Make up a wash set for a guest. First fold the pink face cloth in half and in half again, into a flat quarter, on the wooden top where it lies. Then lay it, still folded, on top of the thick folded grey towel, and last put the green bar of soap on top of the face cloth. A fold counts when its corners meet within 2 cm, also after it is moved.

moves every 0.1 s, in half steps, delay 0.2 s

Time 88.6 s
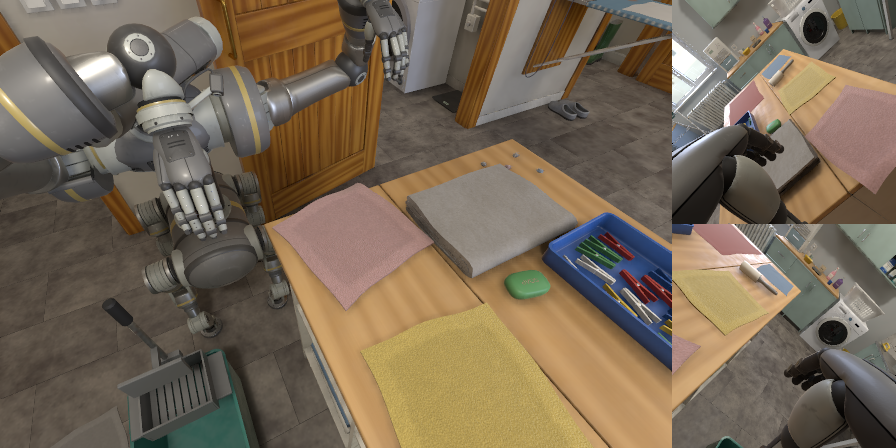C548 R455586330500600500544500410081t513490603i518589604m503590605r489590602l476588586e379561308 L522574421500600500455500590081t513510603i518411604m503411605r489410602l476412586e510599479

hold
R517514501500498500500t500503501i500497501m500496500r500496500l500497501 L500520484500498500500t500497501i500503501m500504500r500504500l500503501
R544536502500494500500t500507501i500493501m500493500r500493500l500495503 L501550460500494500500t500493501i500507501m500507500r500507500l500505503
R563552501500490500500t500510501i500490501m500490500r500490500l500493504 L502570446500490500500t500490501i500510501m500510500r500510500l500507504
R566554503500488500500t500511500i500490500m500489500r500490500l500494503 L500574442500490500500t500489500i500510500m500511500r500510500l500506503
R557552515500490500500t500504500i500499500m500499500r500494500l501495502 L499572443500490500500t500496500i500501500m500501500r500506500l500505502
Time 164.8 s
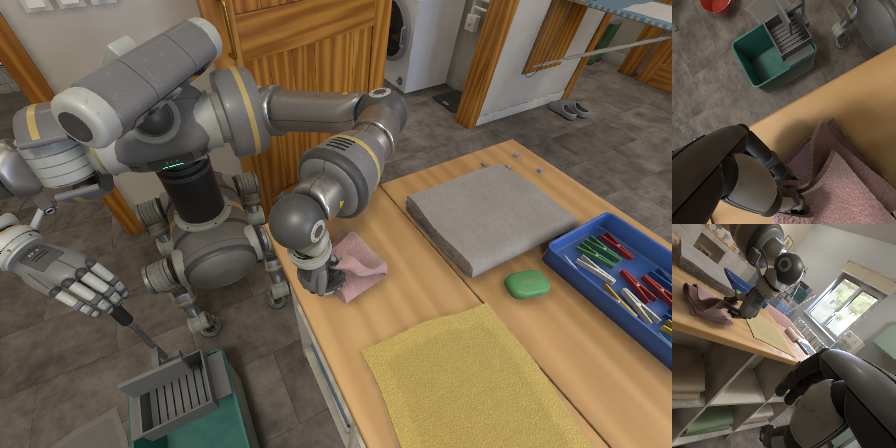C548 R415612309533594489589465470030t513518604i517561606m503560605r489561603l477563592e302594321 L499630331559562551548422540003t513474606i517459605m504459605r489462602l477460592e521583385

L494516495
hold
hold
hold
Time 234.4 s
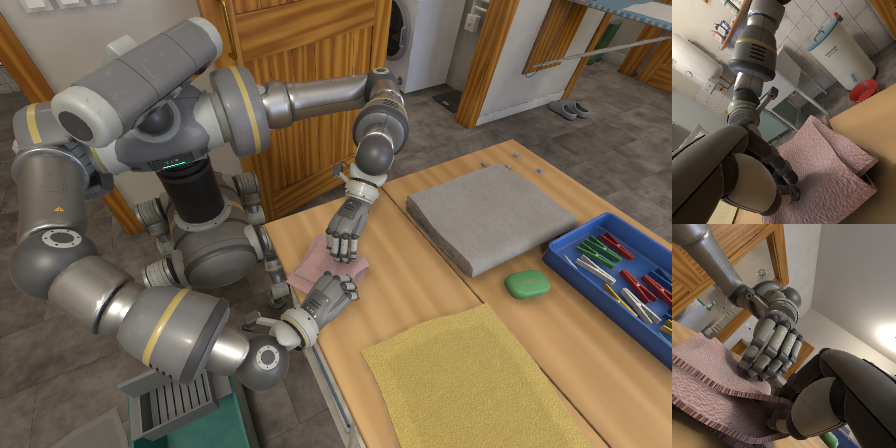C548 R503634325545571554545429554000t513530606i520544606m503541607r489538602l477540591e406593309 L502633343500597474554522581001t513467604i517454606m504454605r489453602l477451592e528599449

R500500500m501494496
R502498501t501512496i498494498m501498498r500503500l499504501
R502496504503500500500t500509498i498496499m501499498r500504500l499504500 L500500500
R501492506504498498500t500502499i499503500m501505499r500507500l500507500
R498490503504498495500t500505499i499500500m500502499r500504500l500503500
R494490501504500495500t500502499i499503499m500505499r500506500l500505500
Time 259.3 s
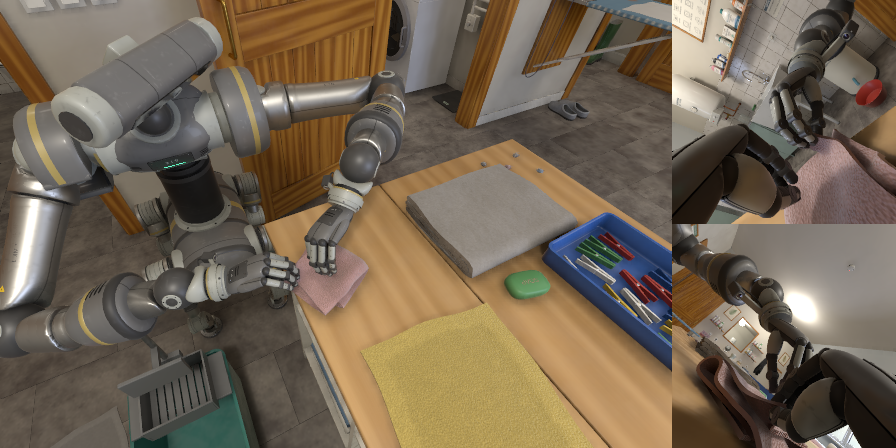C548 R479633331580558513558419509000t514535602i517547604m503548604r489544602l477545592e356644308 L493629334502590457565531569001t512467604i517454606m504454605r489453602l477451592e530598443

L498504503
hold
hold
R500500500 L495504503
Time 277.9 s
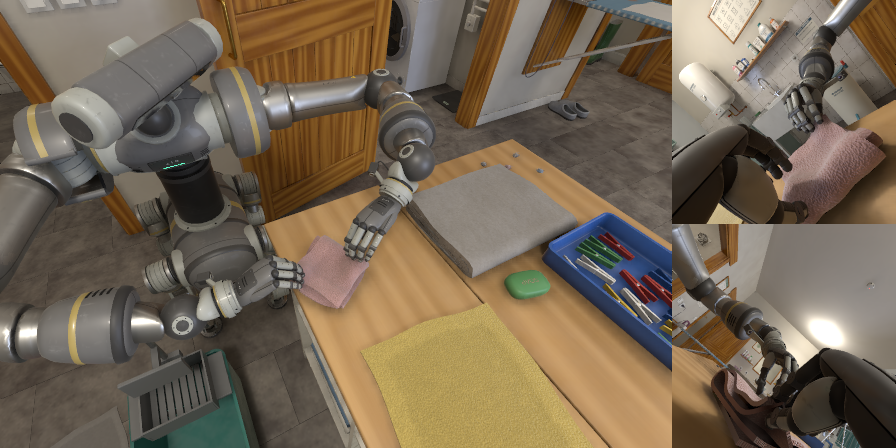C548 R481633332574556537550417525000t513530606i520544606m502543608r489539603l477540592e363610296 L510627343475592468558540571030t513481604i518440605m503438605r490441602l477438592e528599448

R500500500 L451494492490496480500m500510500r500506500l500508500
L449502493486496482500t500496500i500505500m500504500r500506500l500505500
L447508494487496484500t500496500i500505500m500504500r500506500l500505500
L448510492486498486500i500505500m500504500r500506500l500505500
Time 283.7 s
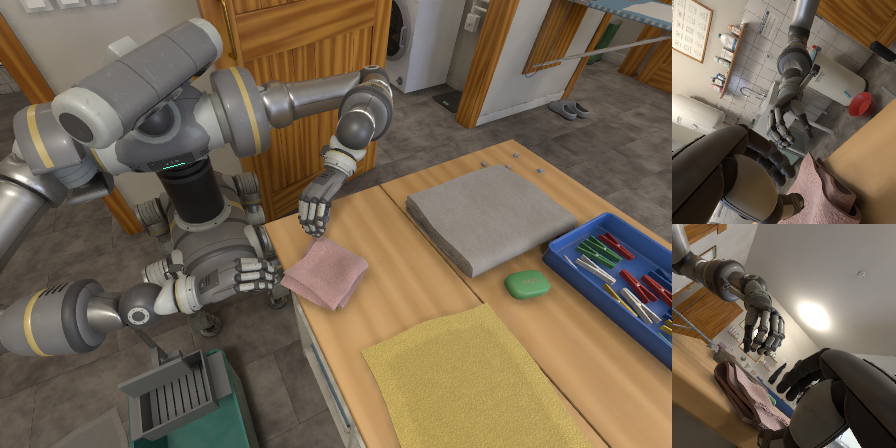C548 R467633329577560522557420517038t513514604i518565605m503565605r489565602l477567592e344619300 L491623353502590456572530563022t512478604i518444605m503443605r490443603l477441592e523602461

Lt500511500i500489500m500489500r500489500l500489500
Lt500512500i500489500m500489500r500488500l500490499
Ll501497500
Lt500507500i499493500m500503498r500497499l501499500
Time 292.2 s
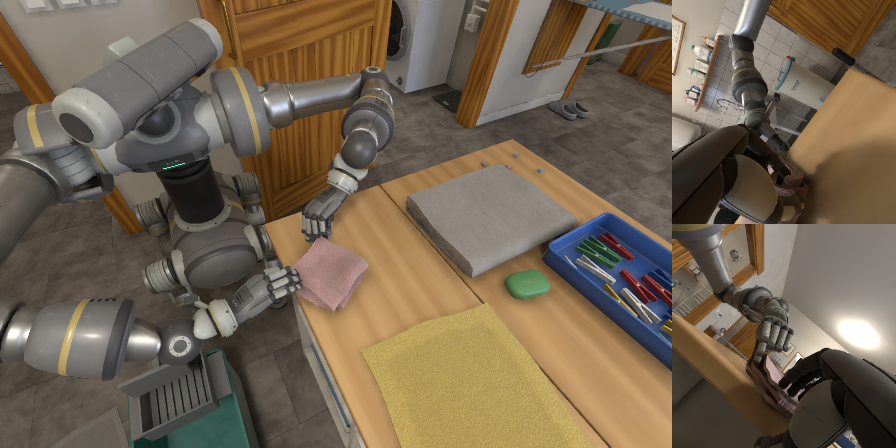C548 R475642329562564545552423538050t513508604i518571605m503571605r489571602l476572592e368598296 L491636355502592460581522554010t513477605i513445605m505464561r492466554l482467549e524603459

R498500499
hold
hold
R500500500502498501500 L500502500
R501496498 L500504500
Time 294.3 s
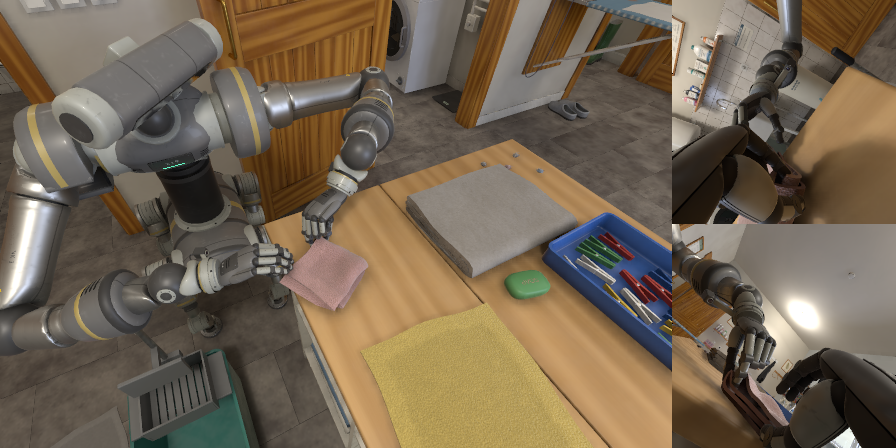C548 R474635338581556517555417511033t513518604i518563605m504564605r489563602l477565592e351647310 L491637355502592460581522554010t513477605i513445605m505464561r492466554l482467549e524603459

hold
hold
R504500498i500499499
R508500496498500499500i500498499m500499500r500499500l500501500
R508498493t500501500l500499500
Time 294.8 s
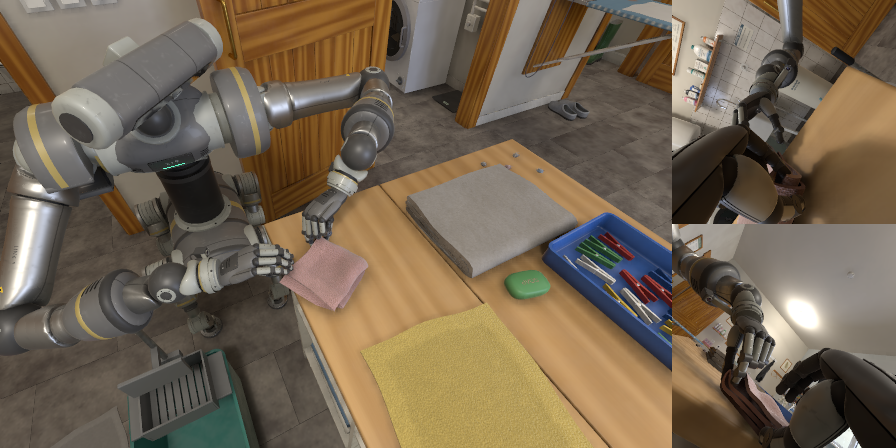C548 R474635337581556517555417511034t513516604i518563606m504563605r489563602l477564592e352647310 L491637355502592460581522554010t513477605i513445605m505464561r492466554l482467549e524603459

R506498492t500500501r500498500l500501500
R505496494t500501500l500498500
R502494497t500506499i500497500m500498500r500498500l500497500
R501492498t500503500i500498500l500499500
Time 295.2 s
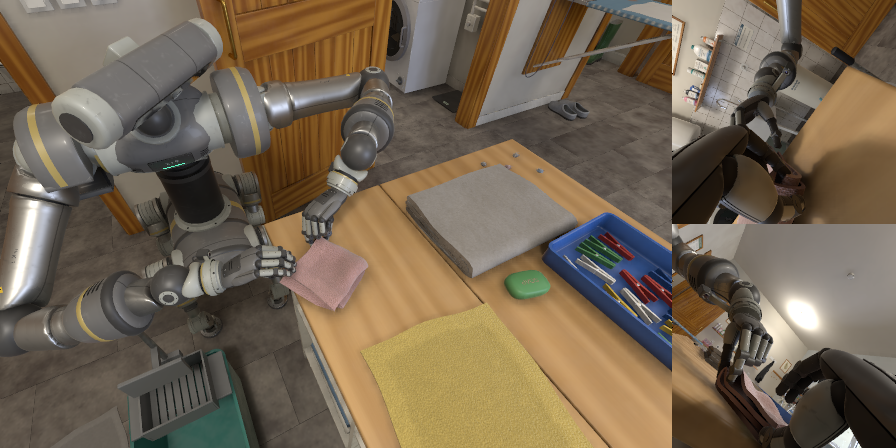C548 R475634336581556516555417512033t513516605i517561605m504562605r489561602l477564592e353646309 L491637355502592460581522554010t513477605i513445605m505464561r492466554l482467549e524603459

R501492498t500503500i500499500m500499500r500497500l500497500
R502492497t500498500r500499500l500500499
R504492495t500501500r500498500l500497500
R507496495t500505499i500497500m500498500r500496500l500495500
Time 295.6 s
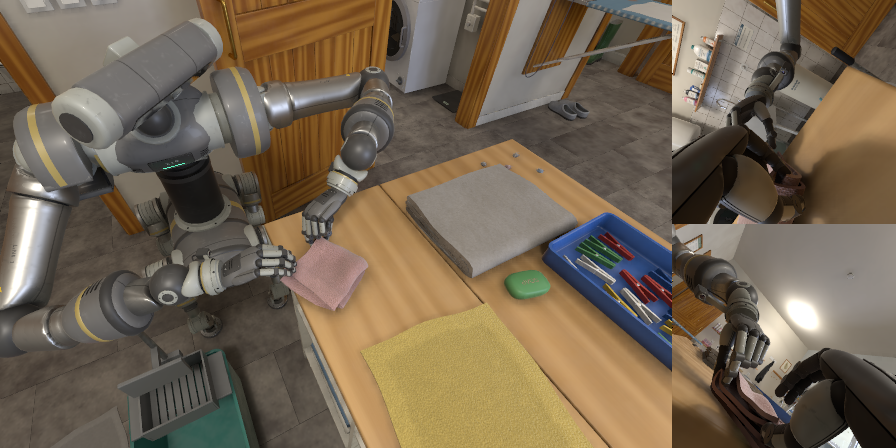C548 R476632335581556516555417512028t513520604i517560605m504560605r489559602l477561592e353645309 L491637355502592460581522554010t513477605i513445605m505464561r492466554l482467549e524603459

R509500495t500501500i500499500r500499500l500499500
Rt500502500i500499500m500499500r500498500l500498500
Rt500498501r500502500l500502500
Rt500501500i500499500m500499500r500499500l500499500
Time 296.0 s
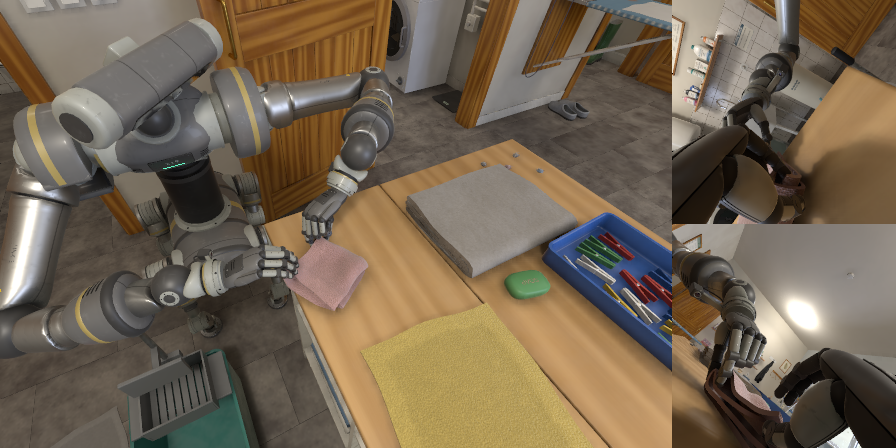C548 R477632334581556516555417512024t513522604i517558605m504559605r489557602l477559592e355644308 L491637355502592460581522554010t513477605i513445605m505464561r492466554l482467549e524603459

Rt500499500r500502500l500502500
Rt500501500i500500501r500499500l500499500
Ri500501500r500499500l500498500
R498502499503500500500t500505499i500498499m500499499r500495500l500495500
R498504499t500502500i500496500m500498500r500497500l500498500
R498506499t500504500i500496500m500496500r500497500l500498500
R497506500i500496501r500498500l500497500
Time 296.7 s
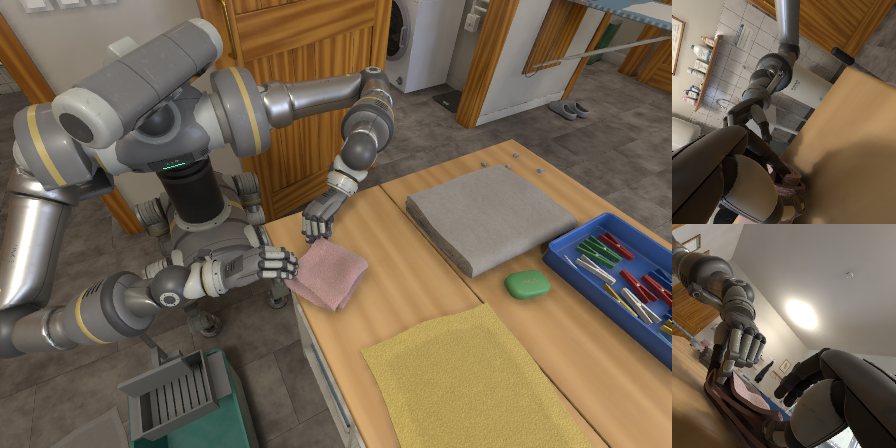C548 R477632334581556517555417511020t513524604i517557605m504557605r489554603l477556592e355644308 L491637355502592460581522554010t513477605i513445605m505464561r492466554l482467549e524603459

R496504499t500503500i500495500m500496500r500497500l500496500
R497504500t500503500i500495500m500496500r500497500l500496500
R497504500t500503500m500496500
Rt500501500i500498499m499500500r500496500l500497500
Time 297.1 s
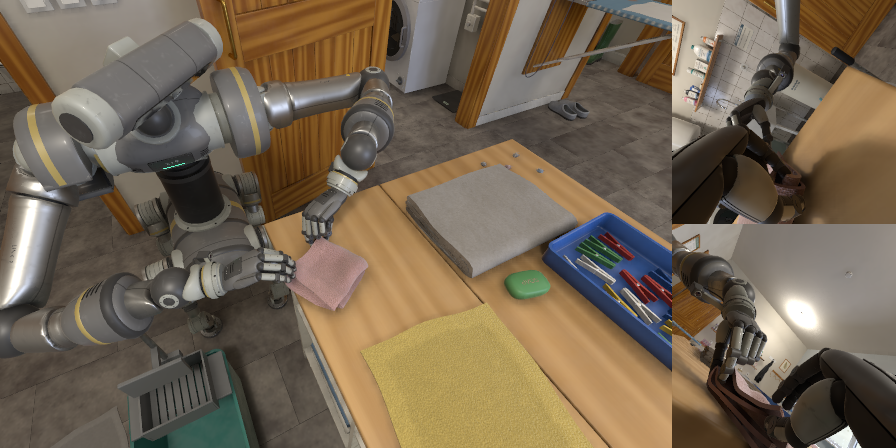C548 R476633334581556517555417511011t513528604i517550606m504552605r489551603l476552592e353644308 L491637355502592460581522554010t513477605i513445605m505464561r492466554l482467549e524603459

Rt500506498i500495498m500499499r500495500l501495500
Rt501511496i500493498m500498499
Rt501512496i500494498m500497499
Rt501509497l500499500
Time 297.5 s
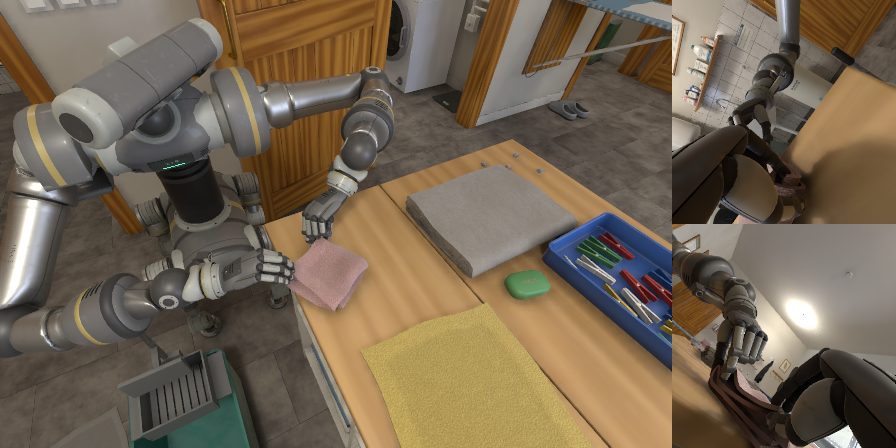C548 R476634334581556517555417511003t513532603i518546604m503550604r489546603l477547592e353644308 L491637355502592460581522554010t513477605i513445605m505464561r492466554l482467549e524603459

Rr500499500
Rt500508497i499495498
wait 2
Ri500494498m500497499 L500502500
L500504500
Rl500499500 L500506500
Rr500499500
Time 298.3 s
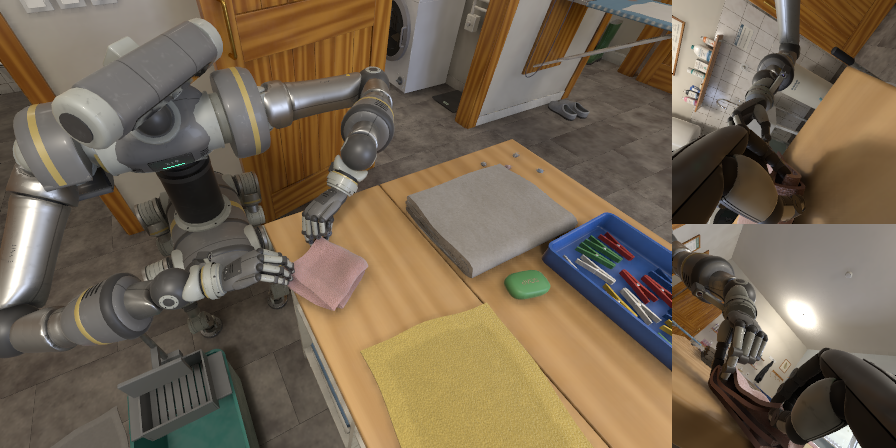C548 R476634334581556517555417511002t513534603i517546604m503550604r489544603l477546592e353644308 L491637355502592460581522554010t513477605i513445605m505464561r492466554l482467549e524603459

R497502498 L500502500
R497502495
R495502493
R495500493
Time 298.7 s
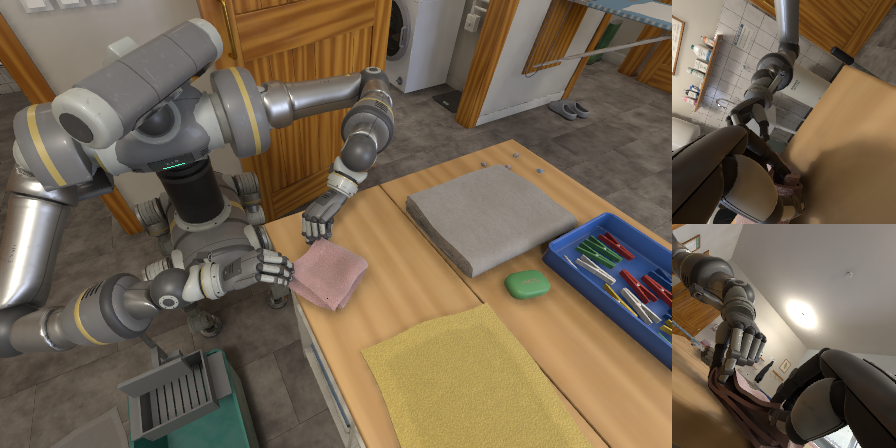C548 R476634334581556517555417511001t513534603i517546605m503549604r489544603l477545592e353644308 L491638355502592460581522554010t513477605i513445605m505464561r492466554l482467549e524603459

R495500493
R495500496t500509497
R497502498
hold
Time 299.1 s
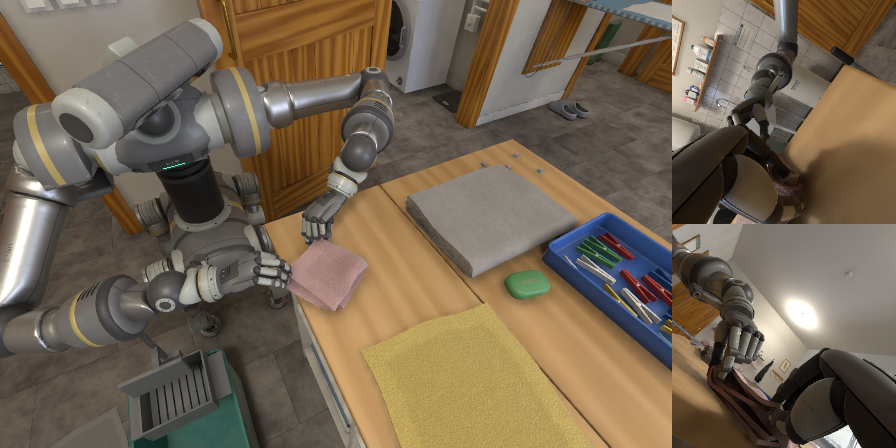C548 R475634333581556517555417511001t514534603i517546605m503549604r489544603l477545592e351642307 L491638355502592460581522554010t513477605i512444605m505464561r492466554l482467549e524603459

hold
Ri500493498
R500498500
R502496501499502502500t500505498i500496499m500499500r500502500l500502500
R503494502497502500500t499499501i500502500m500501501r500505500l500505500
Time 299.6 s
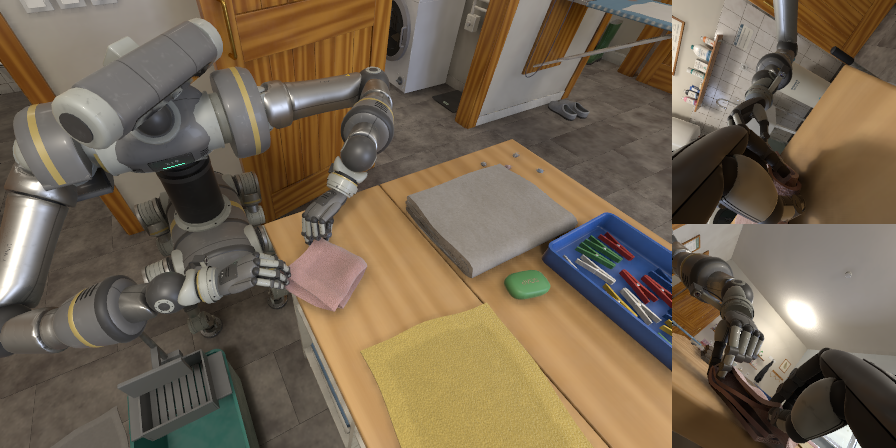C548 R475634332581556517555417511000t514534603i518545605m503549604r489544603l477545592e351642307 L491638355502592460581522554010t513477605i512444605m505464561r492466554l482467549e524603459

R503494502t499492501i500507500m500505501r500509500l500506500
R503494500t499491501i500507500r501507499l499508500
R502494501r500505500l500506500
R502492501
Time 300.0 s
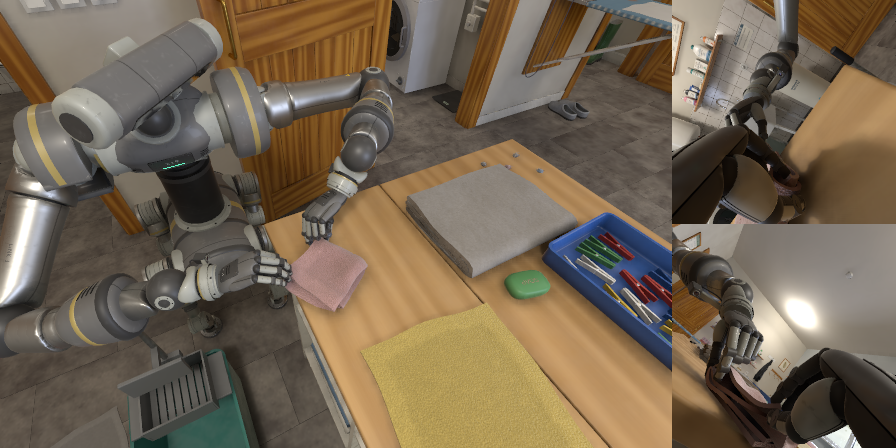C548 R475633333581556516555417511010t513528604i518551605m503552605r489551602l477552592e352643308 L491638355502592460581522554010t513477605i512445605m505464561r492466554l482467549e524603459

R502490501t500499500r500501500
R502488501
R502488504e504492495
R502490504e504490495
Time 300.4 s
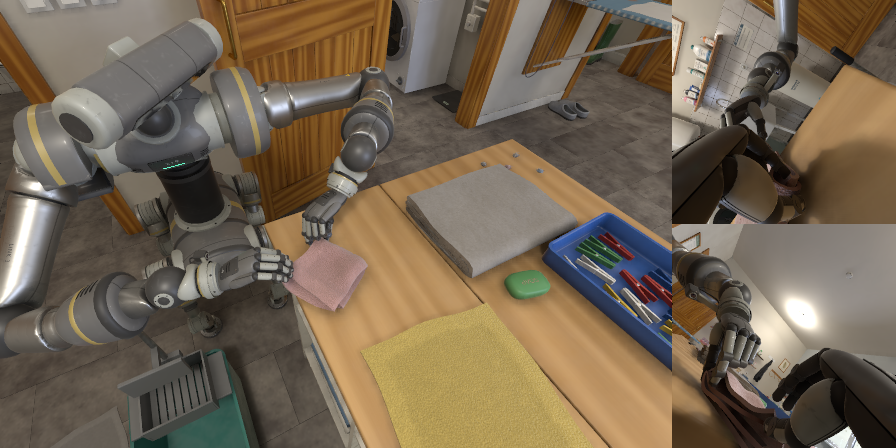C548 R476631333581556516555417511015t513525604i518553605m503553605r490553602l477555592e353643308 L491638355502592460581522554010t513477605i512445605m505464561r492466554l482467549e524603459

R502490501e504494498
R503492500e504498498
Re504500498
R500498500
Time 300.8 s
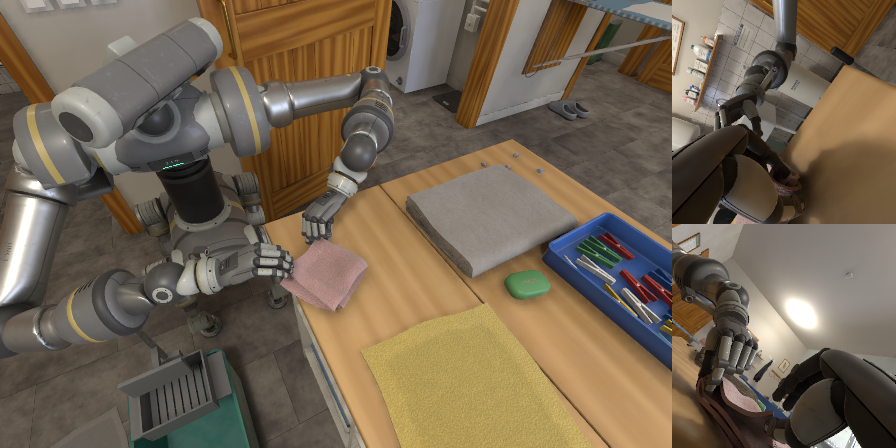C548 R476629334581556516555417511015t513525604i518553605m503553605r490553602l477555592e354641307 L491638355502592460581522554010t513477605i513445605m505464561r492466554l482467549e524603459

hold
hold
R503504500
R503506500502498501500t500501500i500499500m500499500r500499500l500499500
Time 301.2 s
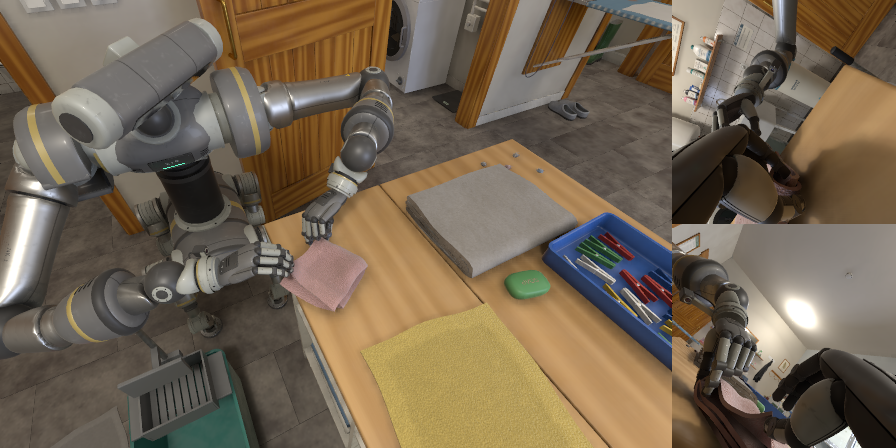C548 R476628334581556516555417511015t513525604i518553605m503553605r490553602l477555592e354641307 L491638355502592460581522554010t513477605i513445605m505464561r492466554l482467549e524603459

R503506500t500504500i499498500r500496500l500496500
R503506500t500501500i500499500r500499500l500498500
R502506501r500498500l500498500
R498506499t500504499i500497500m500498500r500496500l500496500
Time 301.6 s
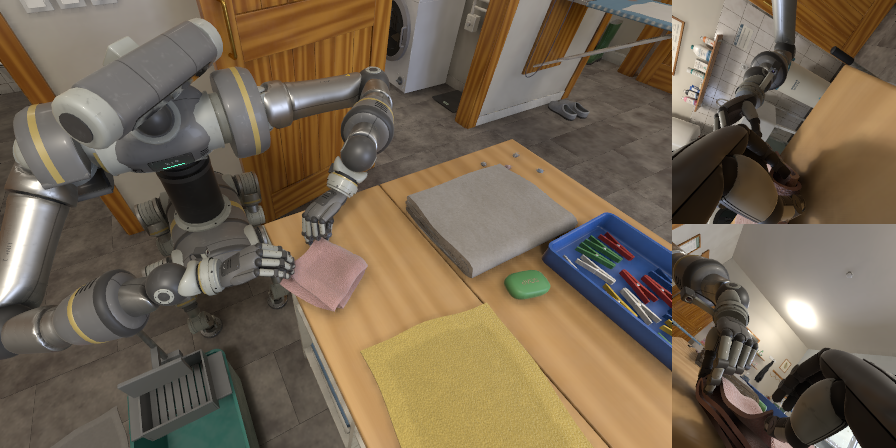C548 R477630333581556517555417511012t513527604i518552605m503552605r490551602l477552592e354641306 L491638355502592460581522554010t513477605i513445605m505464561r492466554l482467549e524603459

Rt500501500i500499500m500499500r500499500l500498500
R498504499t500503500i500497500m500496500r500499500
Rt500502500m500499500r500497500l500497500
Rt500499500i500499500m500499500r500499500l500498500
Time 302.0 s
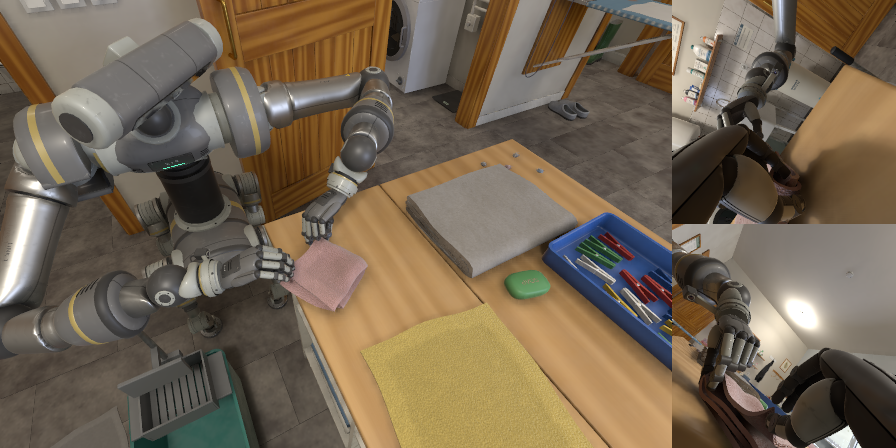C548 R476631333581556517555417511009t513529604i518550605m503551605r490549602l477550592e354641306 L491638355502592460581522554010t513477605i513445605m505464561r492466554l482467549e524603459

Rt500502500i500497500m500497500r500496500l500495500
Rt500503500i500495500m500495500r500495500l500494500
Ri500495500m500495500l501494500
Rt500504501i500494500m500495500r500495500l501495500
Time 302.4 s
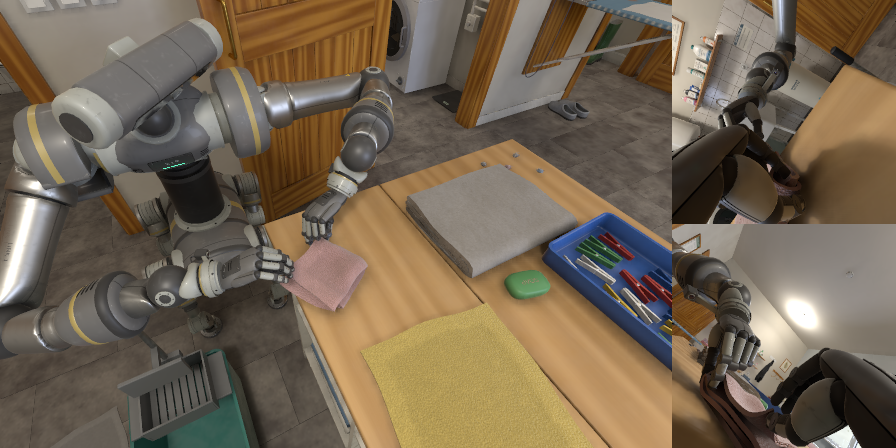C548 R476631333581556517555417511003t513531604i518547606m503547605r489545602l476545592e354641306 L491638355502592460581522554010t513477605i513445605m505464561r492466554l482467549e524603459

Rt500504500i500494499m500495500r500495500
Rt500506500i500493498m500494500
Rt500508499
Rt500508499
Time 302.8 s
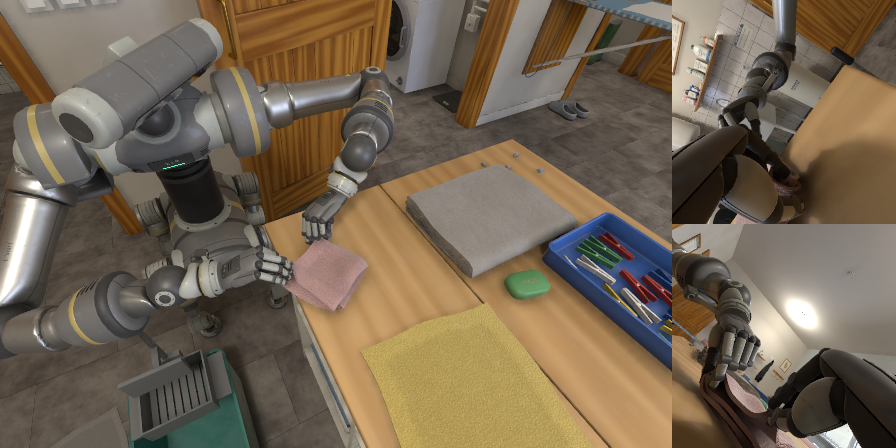C548 R476631333581556517555417511000t513532605i519543606m503541606r489539602l477540592e354641306 L491638355502592460581522554010t513477605i513445605m505464561r492466554l482467549e524603459

Rt501506498i499498499m501498499
Rt501511496i498495498m501496498
Rt502516493i498492496m501495497
Ri499491496
hold
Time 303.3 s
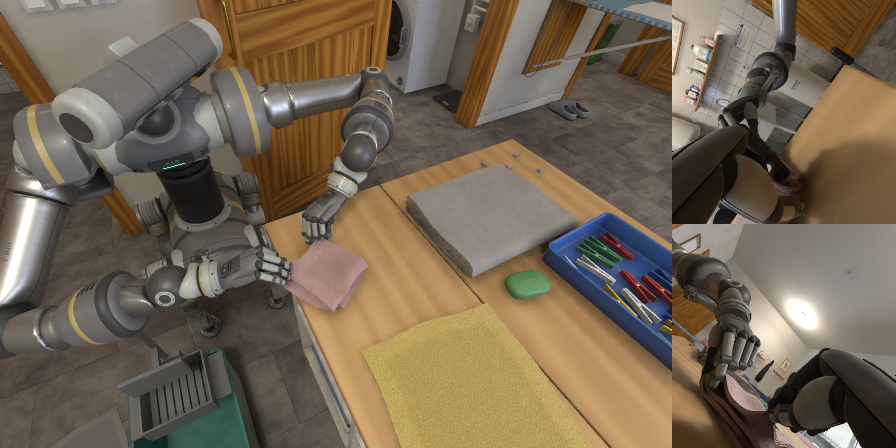C548 R476631333581556517555417511000t512537605i518542605m503539606r489538602l477540592e354641306 L491638355502592460581522554010t513477605i513445605m505464561r492466554l482467549e524603459

hold
Ri498491497
hold
hold
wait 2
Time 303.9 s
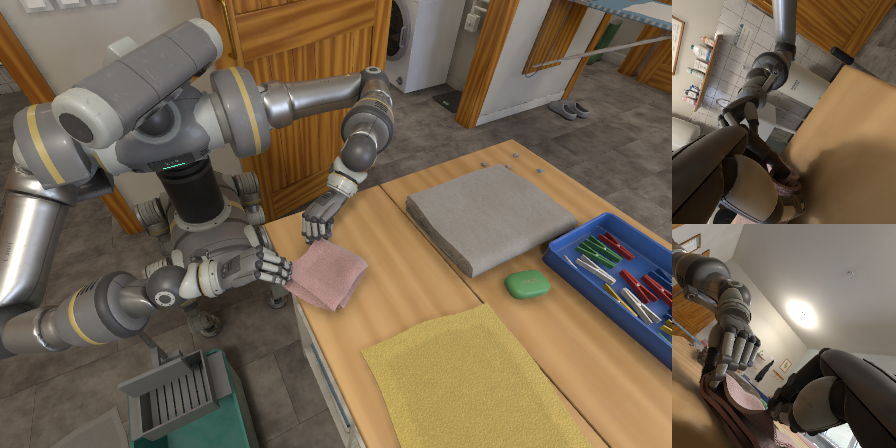C548 R476631333581556517555417511000t512538604i518542605m503539606r489538602l477540592e354641306 L491638355502592460581522554010t513477605i513445605m505464561r492466554l482467549e524603459

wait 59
R500498500
R500496500500502497500t502511496i499493497m500497498r500501500l500501500
Rt501502499i499499499m500503499r500505500l501502499
R502502501500500500500t501500500i499500500r500504500l499505501
R502504501t501497500i500506501m500506500r500507500l499506500
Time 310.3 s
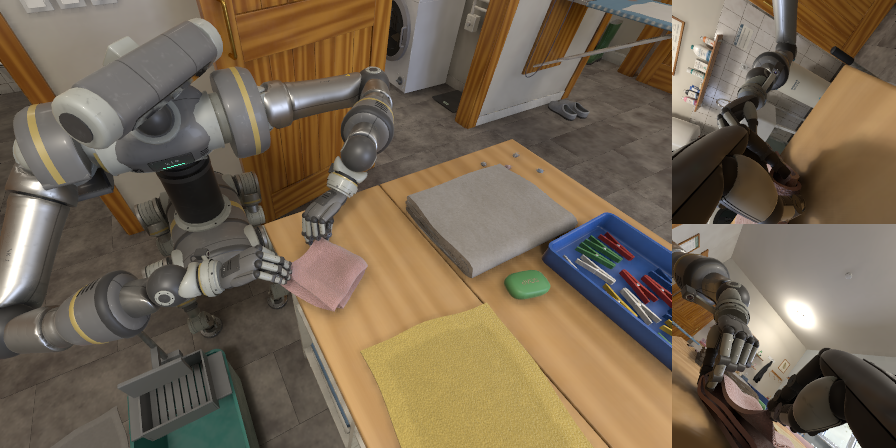C548 R476630333582555516554417511000t512536605i518541605m503540605r490540602l477541592e354642307 L491638355502592460581522554010t513477605i513445605m505464561r492466554l482467549e524603459

R504506501t501500500i500502500m500502500r500502500l500503500
R507508501t501497500i500504500m500504501r500504500l501503499
R507508501t501495500i500507500m500506500r500506500l499507500
R507506501t501492500i500511501m500509500r500507500l499508500
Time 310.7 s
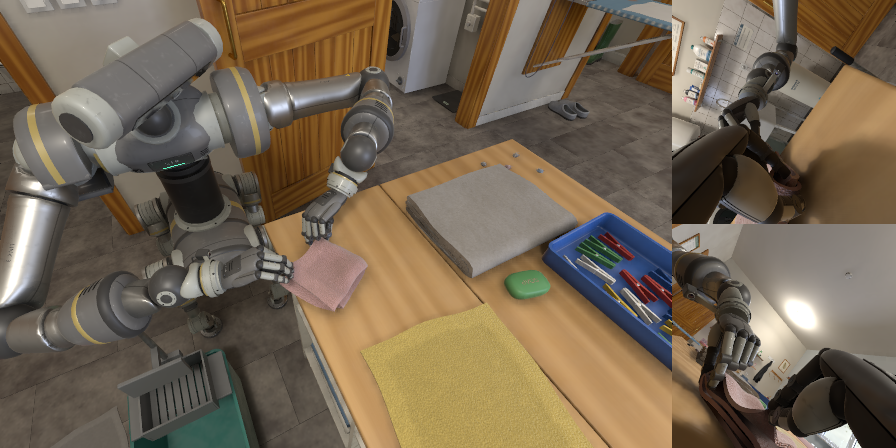C548 R477631333582556516555417511000t511533605i518542605m503545605r490545602l477546592e354642307 L491638355502592460581522554010t513477605i513445605m505464561r492466554l482467549e524603459

R507504501t501490500i500511500m500510500r500507500l499510500
R506502499i500509499r500508500l500507500
Ri500505499l501505500
Rr500503500
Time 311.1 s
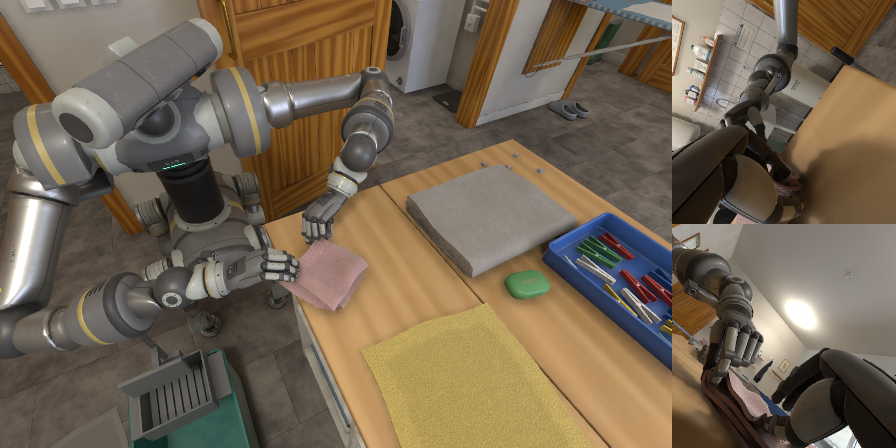C548 R479632334582556516555417511018t513524605i518554606m503556605r489554602l476557592e356643307 L491638355502592460581522554010t513477605i513445605m505464561r492466554l482467549e524603459

hold
Rt500501500i500499500m500499500r500499500l500499500
R497500500
R494500501t500502500m500498500r500498500
R492500501t500502500m500499500r500496500l500496500
R490498500t500507498i500498499m500498499r500494500l500494500
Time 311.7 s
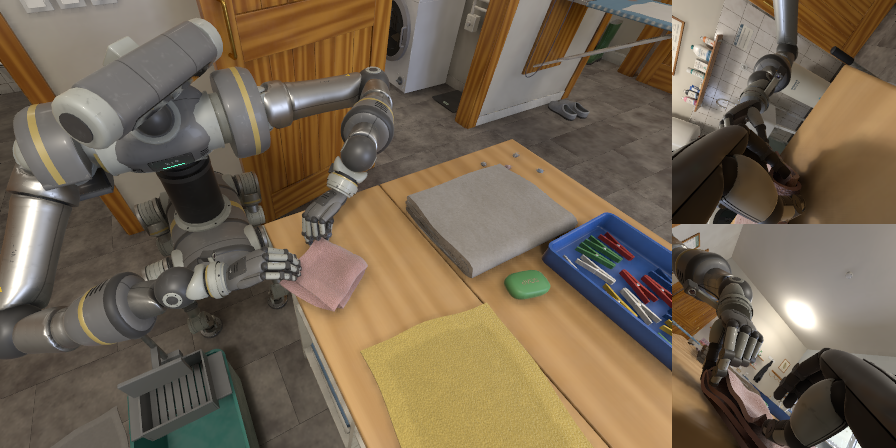C548 R478632334582556516555417511020t513523605i518555605m503556605r490556602l477558592e355643308 L491638355502592460581522554010t513477605i513445605m505464561r492466554l482467549e524603459

R491498498t500502500i500498500m500497500r500498500l500498500
R493500499t500502500i500500501m500499500r500498500l500498500
Rt500505499i500498500m500499500r500498500l500498500
Rt500499500i500499500m500499500r500501500l500501500
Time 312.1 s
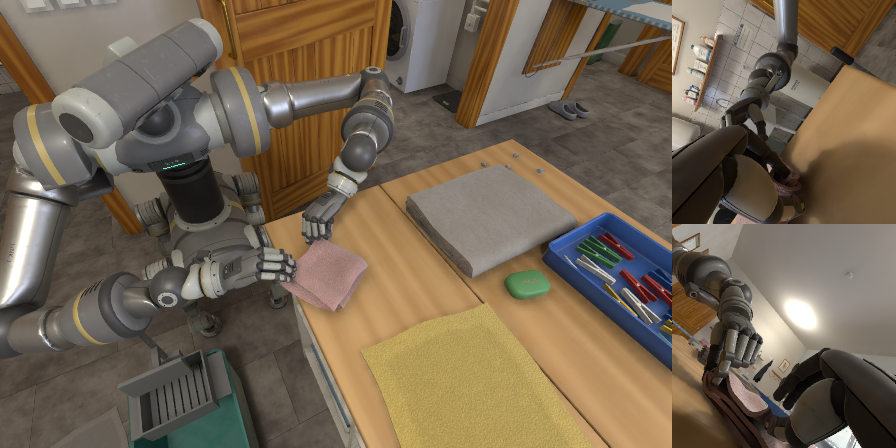C548 R476632333582556516555417511013t513527604i518554605m503553605r489552602l477554592e353643307 L491638355502592460581522554010t513477605i513445605m505464561r492466554l482467549e524603459

Ri500498500
hold
hold
hold
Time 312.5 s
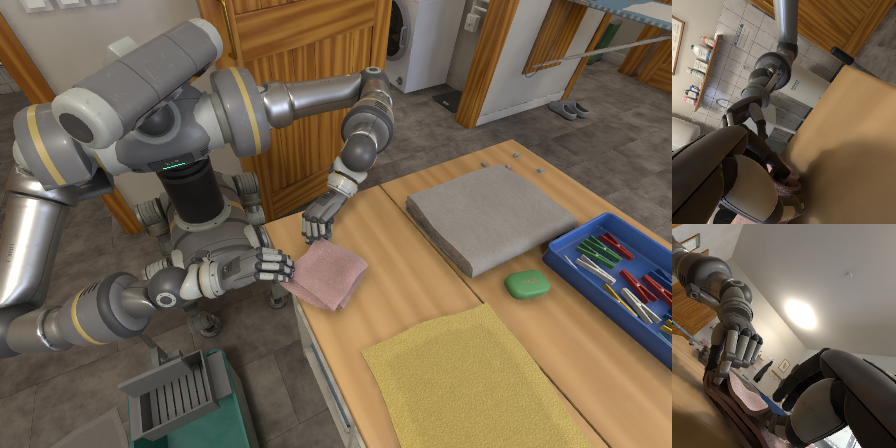C548 R476632334582556516555417511013t513527604i518552605m503552605r489552602l477554592e353643308 L491638355502592460581522554010t513477605i513445605m505464561r492466554l482467549e524603459

R498500499t500501500i500498500m500499500r500499500l500498500
R498500499500498503500t500503499i500498499r500495500l500495500
R498502499t499500500i500499500m500499500r500499500l500498500
R498504499500500500500t500503500i500496500m500496500r500497500l500497500
R497506500t500502501m500496500r500498500
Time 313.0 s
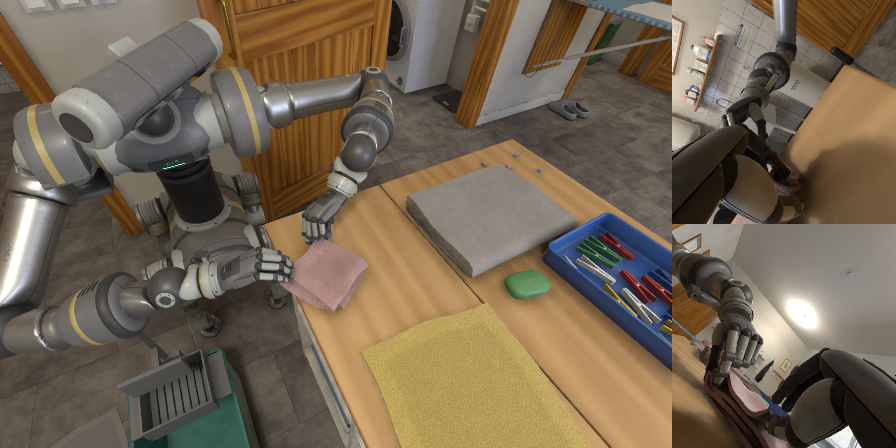C548 R476632333581556517555417511010t513528604i518550605m503551605r489550602l476551592e353641307 L491638355502592460581522554010t513477605i513445605m505464561r492466554l482467549e524603459

R497504500t500503500
Rr500496500l500496500
Rt501507498i500496499m500498499r500494500l500494500
hold
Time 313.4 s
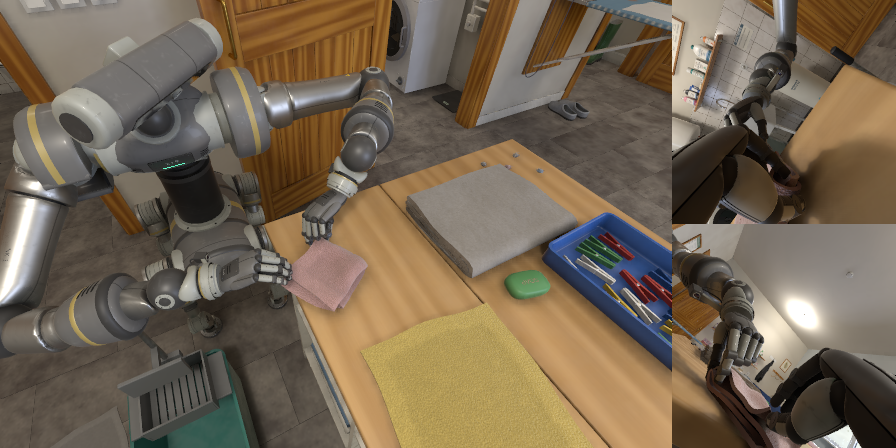C548 R475633333581556517555417511004t513531604i518547605m503547605r489547602l476549592e352642307 L491638355502592460581522554010t513477605i513445605m505464561r492466554l482467549e524603459

Rr500496500
Ri500497499m500499500l501498500
Rt500504499m500499500
hold
R498502499i499496499m500499500r500499500
